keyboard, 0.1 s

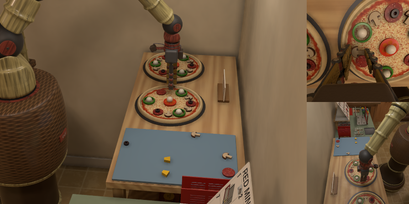R 74 981 1613, 0 100 0, -10 0 -99, 34. Base. Camera 1042, 0 56 83, 100 0 0

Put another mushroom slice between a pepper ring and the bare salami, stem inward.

> f4 x1
